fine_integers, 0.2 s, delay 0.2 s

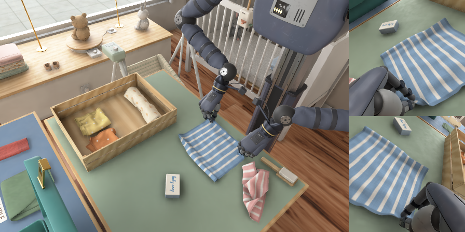R 260 -100 825, -12 12 -98, 99 -8 -13, 0, tips 13 38 125, 17 50 125, 6 45 63, -10 43 56, -22 41 51. L 278 86 823, -15 -19 -97, -99 10 13, 0, tips 14 -40 125, 22 -50 126, 6 -45 63, -10 -43 56, -22 -42 51. Base. Camera 872 328 1604, -46 -51 -72, -76 65 3
25975,-9974,82543,-21863,-20046,125,0,1324,3799,12492,1670,5006,12521,622,4504,6314,-992,4281,5614,-2190,4147,5130,27820,8616,82268,19566,-21378,581,0,1428,-4019,12460,2197,-5022,12555,617,-4503,6335,-1026,-4313,5605,-2205,-4190,5095,0,0,0

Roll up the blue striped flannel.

25409,-9884,82739,-21862,-20047,121,1338,1524,2785,12395,1465,6665,12508,623,4366,7363,-985,4073,6288,-2137,3994,5744,27258,8682,82457,19566,-21386,586,1095,1486,-2836,12447,1626,-6501,12558,618,-4303,7319,-1024,-4007,6460,-2107,-4030,5554,-11,-1,5
